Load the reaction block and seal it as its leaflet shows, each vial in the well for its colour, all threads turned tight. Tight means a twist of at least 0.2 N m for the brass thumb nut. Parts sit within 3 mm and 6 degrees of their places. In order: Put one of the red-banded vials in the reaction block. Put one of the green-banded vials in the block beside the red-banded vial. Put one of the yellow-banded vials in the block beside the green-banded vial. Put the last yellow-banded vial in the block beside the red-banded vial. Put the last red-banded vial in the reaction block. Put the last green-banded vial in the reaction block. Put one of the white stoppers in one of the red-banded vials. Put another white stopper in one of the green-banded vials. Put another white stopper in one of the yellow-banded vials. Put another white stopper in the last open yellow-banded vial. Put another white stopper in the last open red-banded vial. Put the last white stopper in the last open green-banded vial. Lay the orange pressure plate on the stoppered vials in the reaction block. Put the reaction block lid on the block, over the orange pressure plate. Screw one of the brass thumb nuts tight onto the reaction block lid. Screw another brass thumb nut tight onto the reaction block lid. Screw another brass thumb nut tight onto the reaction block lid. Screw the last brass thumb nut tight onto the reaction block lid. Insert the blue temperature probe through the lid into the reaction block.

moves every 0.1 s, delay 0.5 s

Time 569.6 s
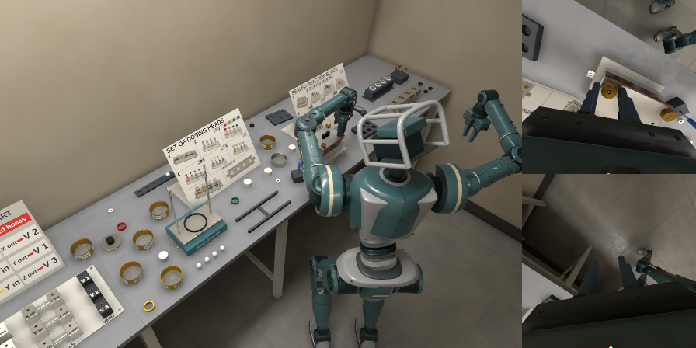C545 R736771581500600500523500403033e742736509 L597783606500600500453500412033e547733551

hold
L500500500500500500500
hold
L500500500500500500494
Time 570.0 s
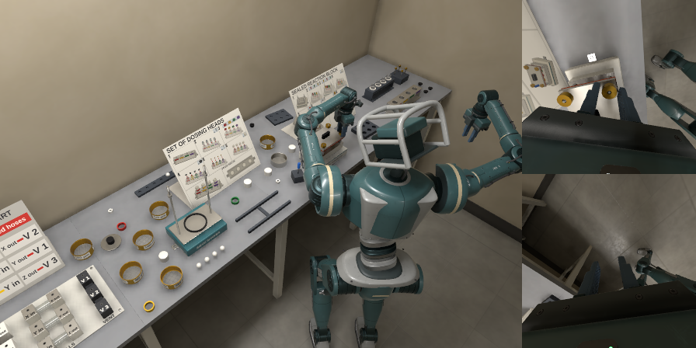C545 R736771581500600500523500403033e742736509 L597783606500600500537500407033e547731550

L500500500500513500500
L500500500501537500500
L500500500501553500500
L500500500501559500500
L500500500501559500500
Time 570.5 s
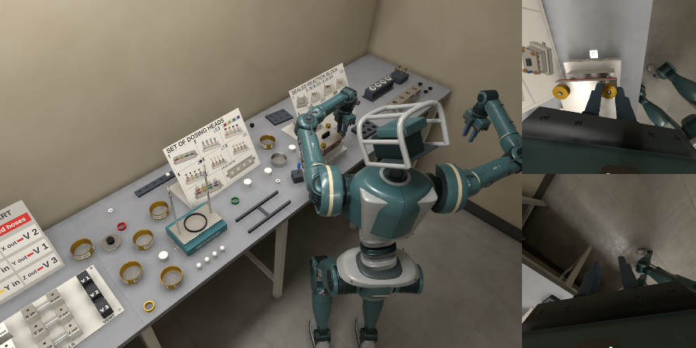C545 R736771581500600500523500403033e742736509 L597783606500600500547500412023e547730550

L500500500501559500500
L500500500501559500500
L500500500501558500500
L500500500501559500500
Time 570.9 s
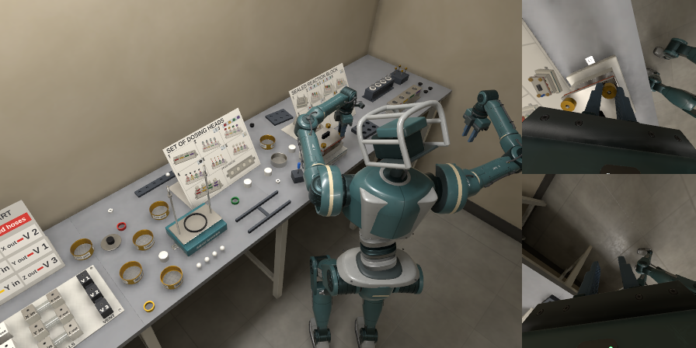C545 R736771581500600500523500403033e742736509 L597783606500600499503499400023e547731551

L500500500501558499500
L499500500501559499500
L499500499501559499500
L499500499501560499500
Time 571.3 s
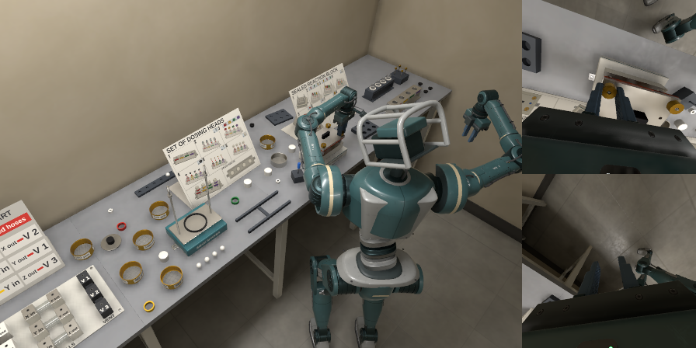C545 R736771581500600500523500403033e742736509 L597783606500600499424499434023e547732551

L499500500501559500500
L499500500501559500500
L499500500501558500500
L499500500501559500500
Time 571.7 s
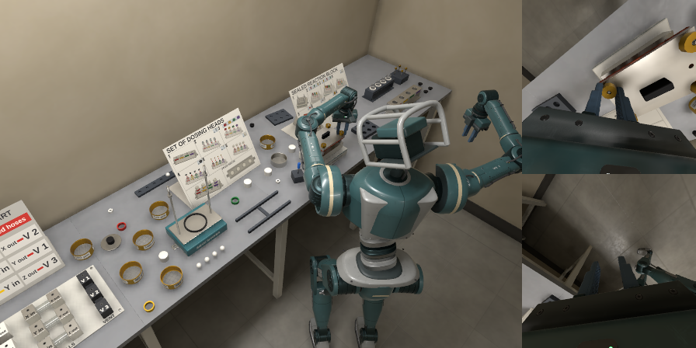C545 R736771581500600500523500403033e742736509 L598783606500600499401500517023e547733551

L498500500501559500500
L498500500501560500500
L498500500501559500500
L499500501501558500500
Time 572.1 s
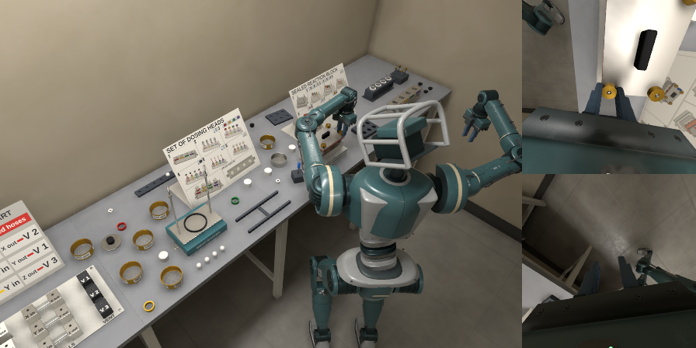C545 R736771581500600500523500403033e742736509 L598783606500600500451500587023e547734551

L499500501502559500500
L499500501502559500500
L499500501501559500500
L499500501501558500500
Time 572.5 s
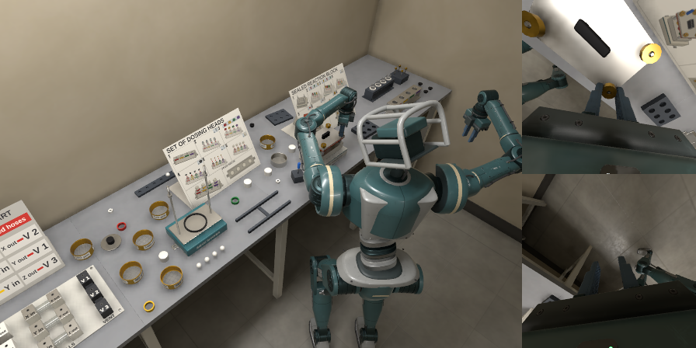C545 R736771581500600500523500403033e742736509 L598783606500600499538501593023e547735551

L499500501502559500500
L499500501501546500500
L499500501501522500500
hold
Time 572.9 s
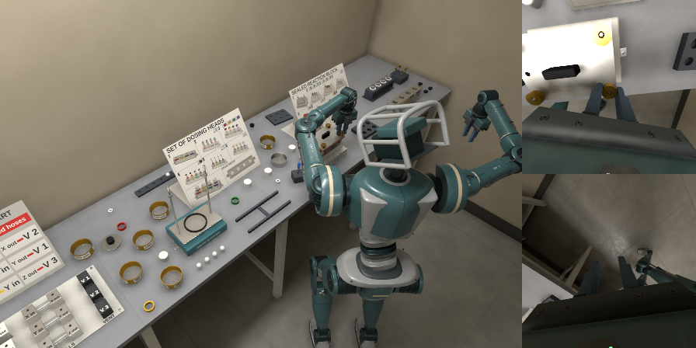C545 R736771581500600500523500403033e742736509 L598783606500600499596500530023e547736551

hold
L500500501500500500510
hold
hold
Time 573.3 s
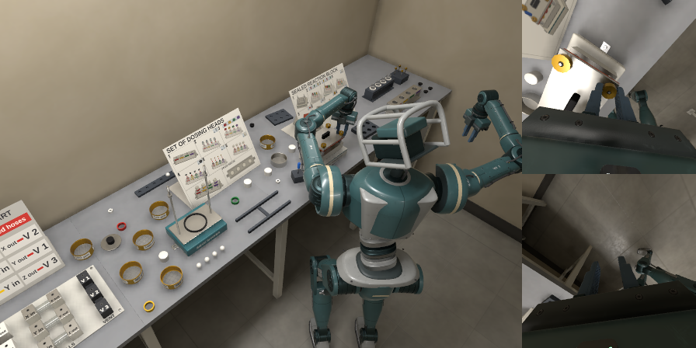C545 R736771581500600500523500403033e742736509 L598783606500600499587500452023e547736551

hold
L500500500500496500500
L500500500500475500500
L500500500500453500500
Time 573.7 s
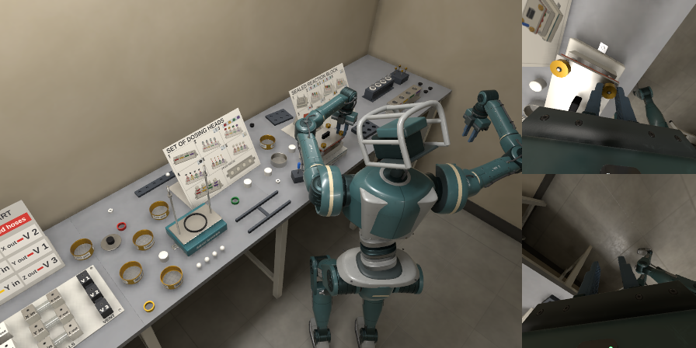C545 R736771581500600500523500403033e742736509 L598783606500600499585500447023e547736551

L500499500500443500500
L500500500499441500500
L500500500499441500500
L500500500499441500500
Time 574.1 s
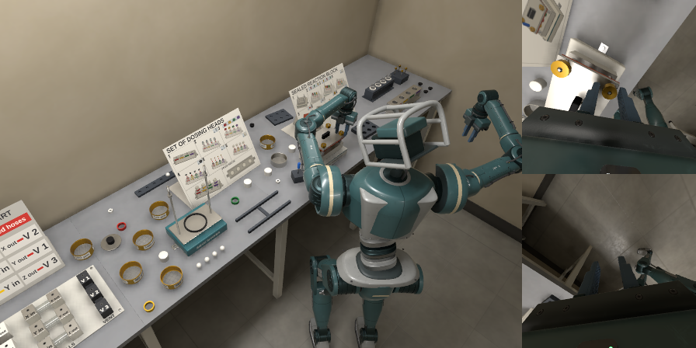C545 R736771581500600500523500403033e742736509 L597783606500600499586500449033e547736551

L500500500500440500500
L500500499500442500500
L500500500500441500500
L500500500499441499500
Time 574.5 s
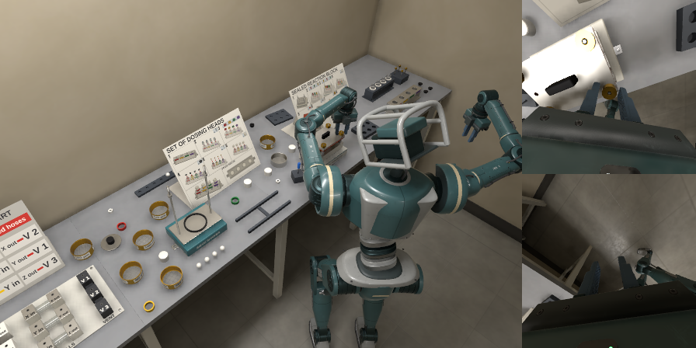C545 R736770581500600500523500403033e742736509 L597783606500600500597500524033e547736551

L501500500499441499500e499496499
L500500500500442500500
L500500500500441500500
L500500500499441500500
